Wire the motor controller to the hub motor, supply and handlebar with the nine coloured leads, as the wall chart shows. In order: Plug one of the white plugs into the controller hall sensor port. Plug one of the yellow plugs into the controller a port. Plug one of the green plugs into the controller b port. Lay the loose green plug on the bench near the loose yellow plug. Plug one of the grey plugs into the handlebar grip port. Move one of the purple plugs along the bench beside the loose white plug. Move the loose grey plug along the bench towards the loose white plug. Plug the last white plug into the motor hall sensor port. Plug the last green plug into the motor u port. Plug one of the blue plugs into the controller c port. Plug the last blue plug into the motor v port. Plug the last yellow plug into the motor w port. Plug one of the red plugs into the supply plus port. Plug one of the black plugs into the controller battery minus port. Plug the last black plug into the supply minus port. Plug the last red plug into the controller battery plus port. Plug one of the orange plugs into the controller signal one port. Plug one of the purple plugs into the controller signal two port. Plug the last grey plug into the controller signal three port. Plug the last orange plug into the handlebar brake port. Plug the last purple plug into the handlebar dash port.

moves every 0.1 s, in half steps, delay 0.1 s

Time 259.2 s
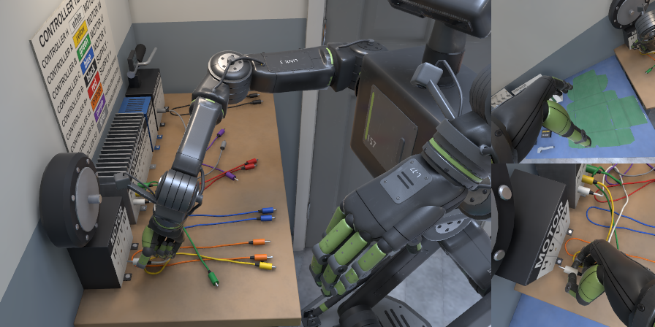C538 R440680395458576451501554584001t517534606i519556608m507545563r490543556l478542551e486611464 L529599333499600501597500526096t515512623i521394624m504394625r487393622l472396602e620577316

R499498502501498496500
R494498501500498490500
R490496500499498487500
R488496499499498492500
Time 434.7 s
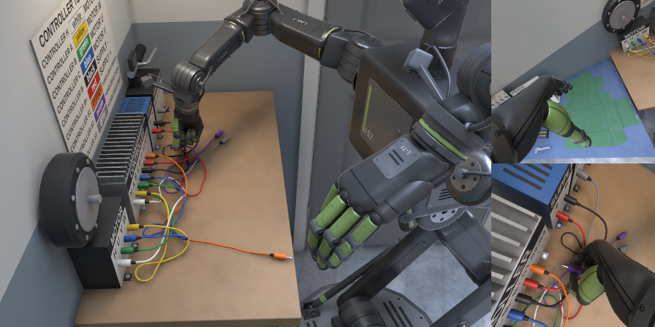C538 R445680488476583449508554584000t517537604i519557608m507545563r490543556l478542551e504609545 L529599341499600501597500525096t515512623i521394624m504394625r487393622l472396602e620578324

hold
hold
hold
hold
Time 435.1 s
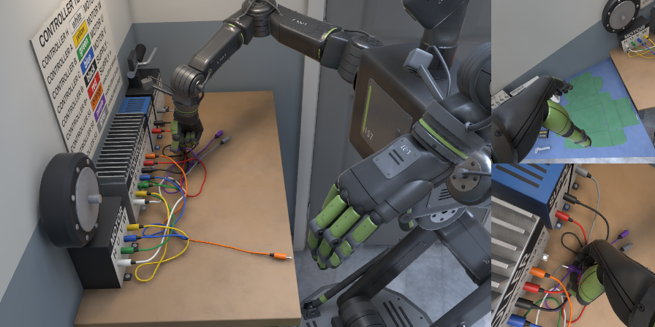C538 R445681488475582449508554584000t517537604i519557608m507545563r490543556l478542551e504609545 L529599341499600501597500525096t515512623i521394624m504394625r487393622l472396602e620578324

hold
R500498500
R496498500
R492498501500502500500
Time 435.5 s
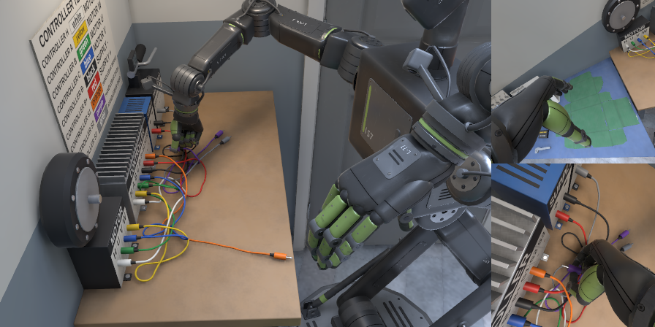C538 R445681488475583449508554584000t517537604i519557608m507545563r490543556l478542551e504609545 L529599341499600501597500525096t515512623i521394624m504394625r487393622l472396602e620578324

R490498501
R490498501500502500500
R490498501500502502500
R490498501
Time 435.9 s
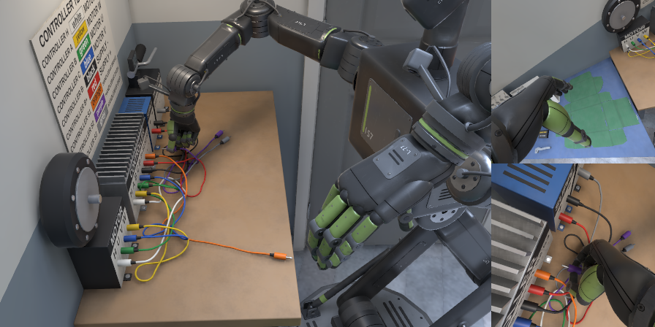C538 R442681488474582450509554584000t517537604i519557608m507545563r490543556l478542551e503609544 L529599341499600501597500525096t515512623i521394624m504394625r487393622l472396602e620578324

R490498501
R490498501
R488498499
R490498499t504518491i505479484
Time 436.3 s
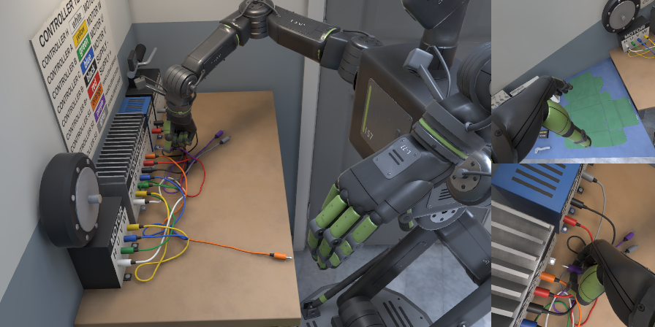C538 R440681488474582450509554584000t517537604i519557608m507545563r490543556l478542551e502609543 L529599341499600501597500525096t515512623i521394624m504394625r487393622l472396602e620578324

R490498501
R490498501
R490498501
R490498501
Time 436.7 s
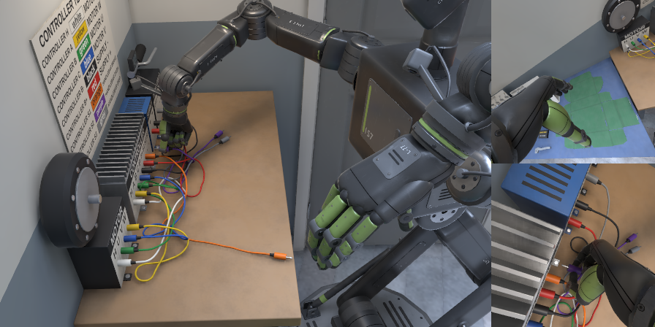C538 R437681489474582450509554584000t517536604i518556608m507545563r490543556l478542551e501609542 L529599341499600501597500525096t515512623i521394624m504394625r487393622l472396602e620578324

R490498499
R490498499
R490496499
R490496501
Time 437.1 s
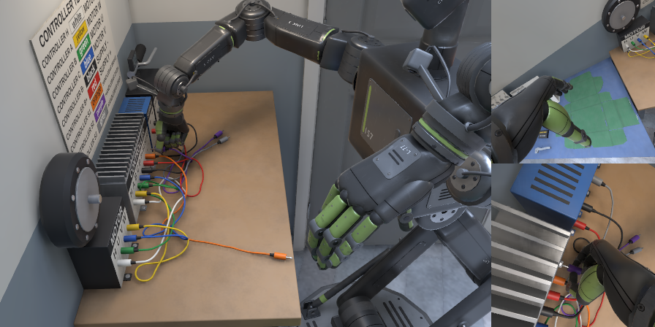C538 R435681488474582450509554584000t517536604i518556608m507545563r490543556l478542551e500609540 L529599341499600501597500525096t515512623i521394624m504394625r487393622l472396602e620578324

R490498501
R492498501
R496498500500502500500
R496498500
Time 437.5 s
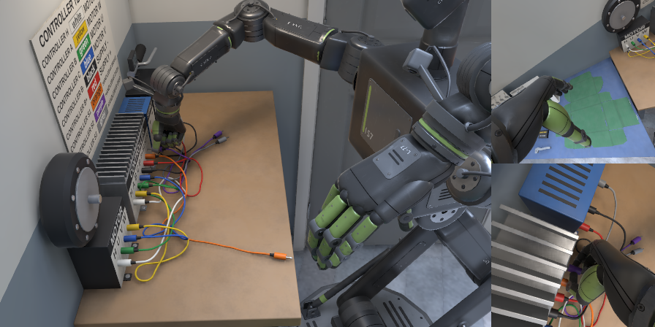C538 R433681488474583450510554584000t517536604i518556608m507545563r490543556l478542551e499609539 L529599341499600501597500525096t515512623i521394624m504394625r487393622l472396602e620578324

hold
R494498501500502498500
hold
R492496501500502500500
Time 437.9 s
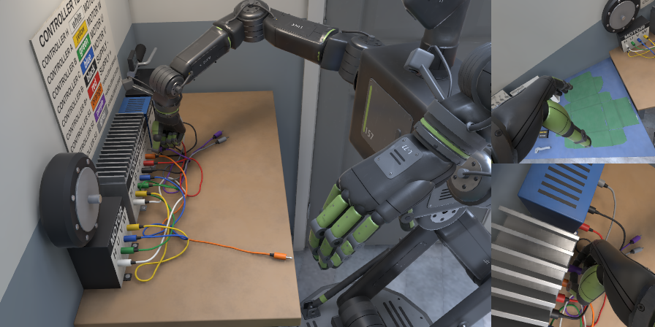C538 R433681488474583450511554584000t516537604i518557608m507545563r490543556l478542551e499609539 L529599341499600501597501525096t515512623i521394624m504394625r487393622l472396602e620578324

R492496501500502500500
R500500500500500500500
R500498500
hold
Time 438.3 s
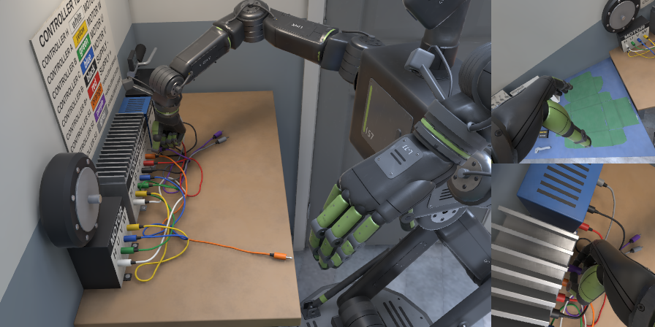C538 R433681488474583450512554584000t517536604i518556608m507545563r490543556l478542551e499609539 L529599341499600501597500525096t515512623i521394624m504394625r487393622l472396602e620578324

hold
hold
hold
hold
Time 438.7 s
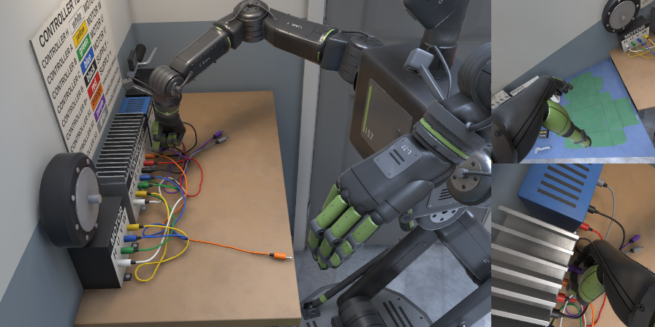C538 R433681488474583450512554584000t517536604i518556608m507545563r490543556l478542551e499609539 L529599341499600501597500525096t515512623i521394624m504394625r487393622l472396602e620578324

hold
R506496501
R514496502
R520498502
R524498501500498498500
R527498503
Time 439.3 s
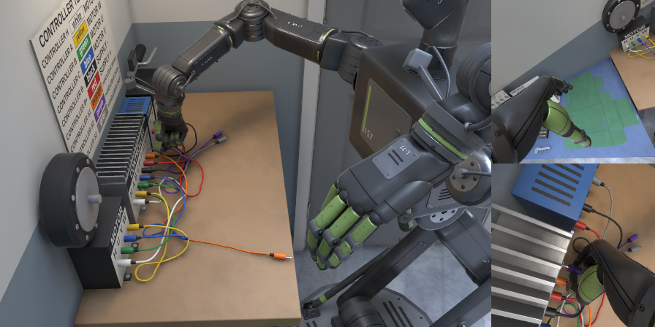C538 R436681488474583450511554584000t517536604i518556608m507545563r490543556l478542551e500609541 L529599341499600501597500525096t515512623i521394624m504394625r487393622l472396602e620578324

R529498503498496500500
R526498501
R524498501500498498500
R526498501500496498500
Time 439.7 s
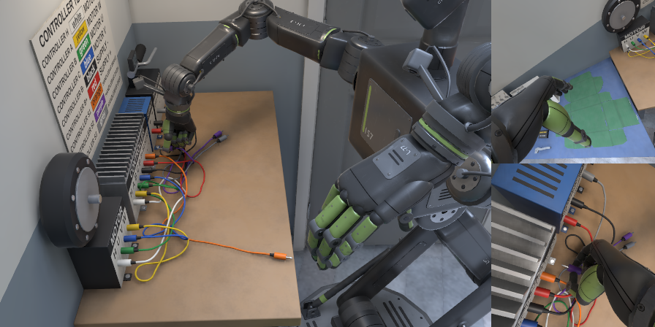C538 R442681488475582449510554583000t517536604i518556608m507545563r490543556l478542551e503609544 L529599341499600501597500525096t515512623i521394624m504394625r487393622l472396602e620578324

R524500501
R516498502
R506498501
hold
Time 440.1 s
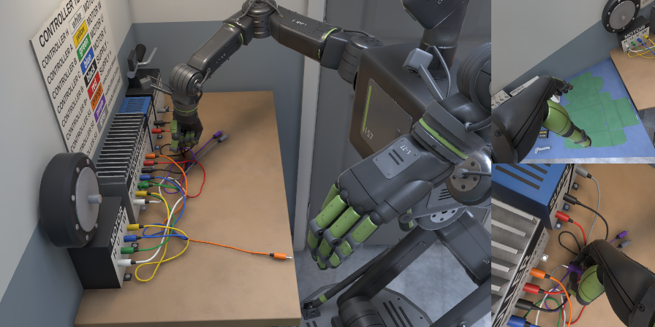C538 R446681489476583449509554583000t517536604i518556608m507545563r490543556l478542551e505610546 L529599341499600501597500525096t515512623i521394624m504394625r487393622l472396602e620578324

hold
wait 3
R502500502t503518492
hold
R502498502
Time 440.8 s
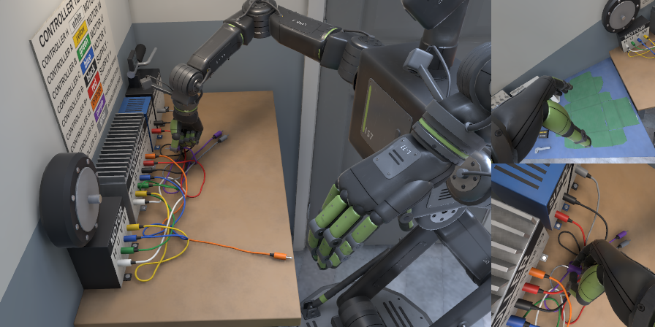C538 R446681489477583449509554583000t517536604i518556608m507545563r490543556l478542551e505610546 L529599341499600501597500525096t515512623i521394624m504394625r487393622l472396602e620578324

hold
hold
R498498500
R492498499500500502500
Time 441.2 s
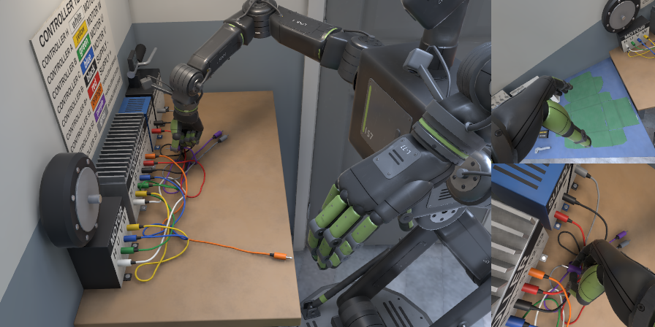C538 R445681489477583449509554583000t517536604i518556608m507545563r490543556l478542551e504610546 L529599341499600501597500525096t515512623i521394624m504394625r487393622l472396602e620578324

R490498499
R490498501500502502500
R490498501500502504500
R490496499
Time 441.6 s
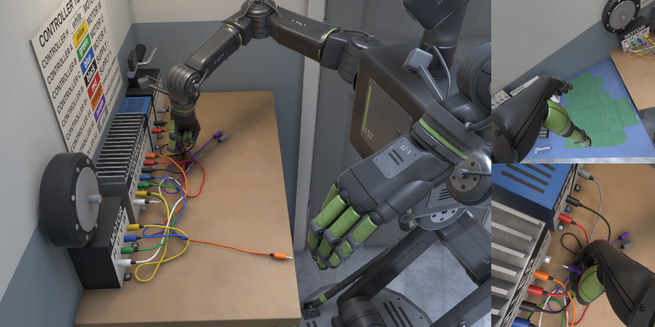C538 R443681489475582449509554584000t517536604i518556608m507545563r490543556l478542551e504610545 L529599341499600501597500525096t515512623i521394624m504394625r487393622l472396602e620578324

R490496499
R490498499
R490498501
R490498501
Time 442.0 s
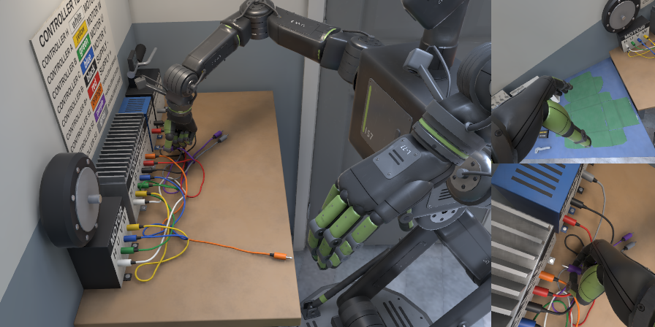C538 R440681489474582449509554584000t517536604i518556608m507545563r490543556l478542551e503610544 L529599341499600501597500525096t515512623i521394624m504394625r487393622l472396602e620578324

R490498501
R490496501
R490496499
R490498499
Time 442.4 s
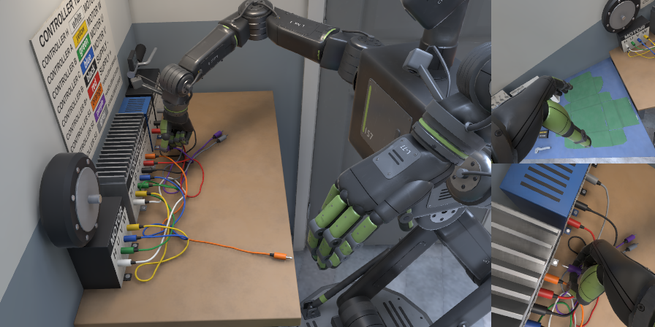C538 R438680489474582449508554584000t517536604i518556608m507545563r490543556l478542551e502610542 L529599341499600501597500525096t515512623i521394624m504394625r487393622l472396602e620578324

R490498499
R490498501
R490498501
R490498501
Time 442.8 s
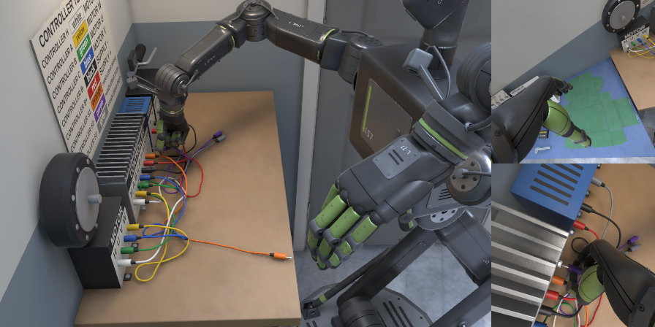C538 R435680489474582449509554584000t517536604i518556608m507545563r490543556l478542551e500610541 L529599341499600501597500525096t515512623i521394624m504394625r487393622l472396602e620578324

R492498501
R496498500
hold
R500498500
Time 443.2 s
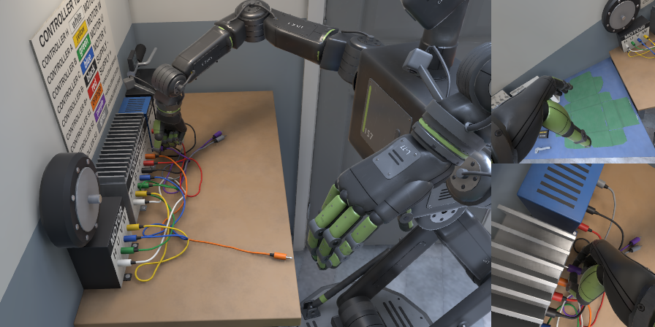C538 R434680489474582449508554584000t517536604i518556608m507545563r490543556l478542551e500610540 L529599341499600501597500525096t515512623i521394624m504394625r487393622l472396602e620578324

R498498502
R496498500
R496498500
R496498500
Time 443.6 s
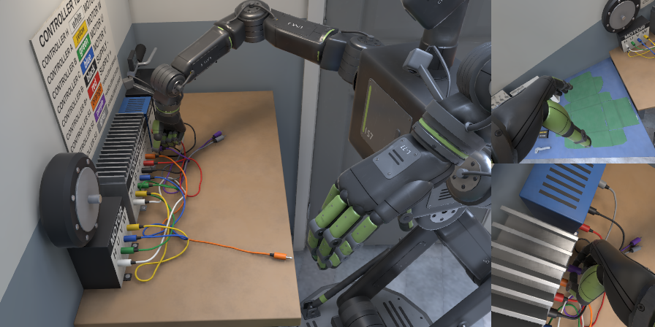C538 R433681489474582449508554584000t517536604i518556608m507545563r490543556l478542551e499610540 L529599341499600501597500525096t515512623i521394624m504394625r487393622l472396602e620578324

R496496500500502500500
R496496500
R494496501500502500500
R492498501500502498500
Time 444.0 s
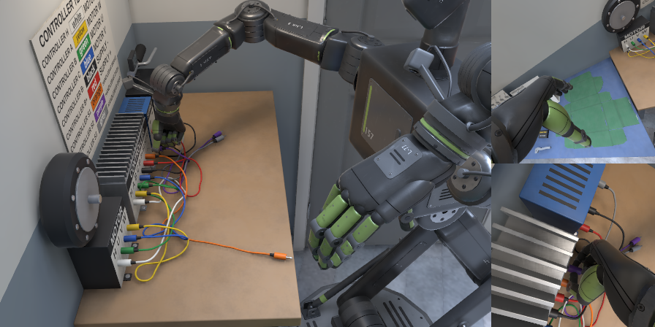C538 R433681489474582450510554584000t516536604i518557608m507545563r490543556l478542551e499610539 L529599341499600501597501525096t515512623i521394624m504394625r487393622l472396602e620578324

R492498501500502498500
R500498500500500500500
hold
hold
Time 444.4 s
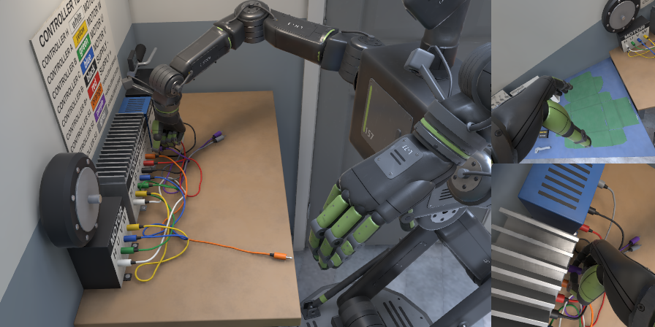C538 R433681489474583450511554584000t516536604i518556608m507545563r490543556l478542551e499610539 L529599341499600501597500525096t515512623i521394624m504394625r487393622l472396602e620578324

hold
hold
hold
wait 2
R506496499498502500500
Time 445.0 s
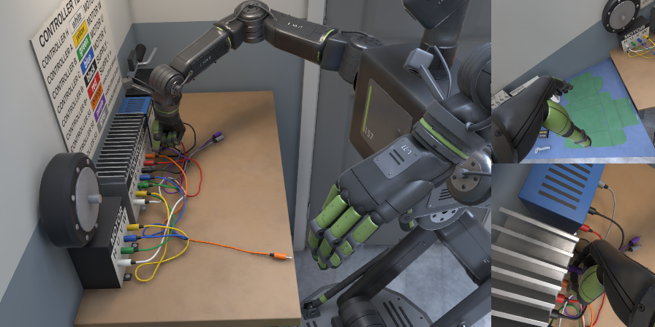C538 R433681489474583450511554584000t516536604i518556608m507545563r490543556l478542551e499610539 L529599341499600501597500525096t515512623i521394624m504394625r487393622l472396602e620578324

R514496500
R522498501500500498500
R524498501500498498500
R524498501500496498500
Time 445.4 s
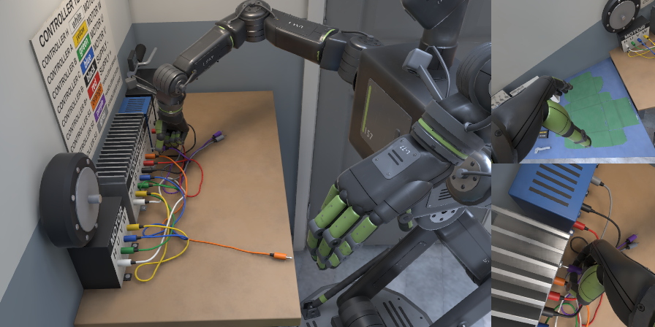C538 R437680489475582449511554583000t516536604i518556608m507545563r490543556l478542551e501610542 L529599341499600501597500525096t515512623i521394624m504394625r487393622l472396602e620578324

R524498501500496496500
R524500501
R524500499500498498500
R524498501500496498500
